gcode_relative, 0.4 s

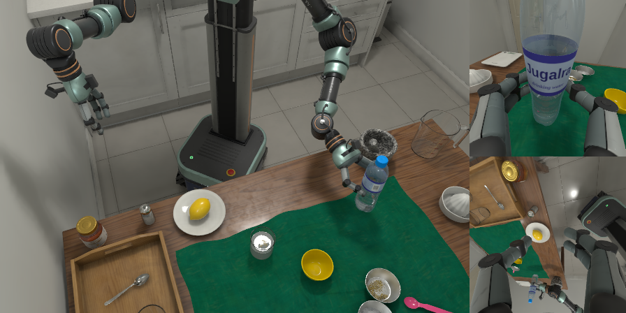R 670 -21 1093, 2 26 -97, -83 -54 -16, 50, tips 0 -34 146, 12 33 147, -12 33 147. L 434 708 911, 53 82 -20, 84 -55 -1, 48, tips 0 33 144, 12 -32 146, -12 -33 146. Camera 1119 576 1800, -55 -25 -79, -42 91 1

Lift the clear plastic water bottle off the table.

T1 G91 G1 X0.0 Y0.1 Z0.0 A0.0 B0.0 C0.0 S50.0
T2 G91 G1 X28.8 Y-67.7 Z5.6 A0.1 B1.4 C-16.3 S33.6
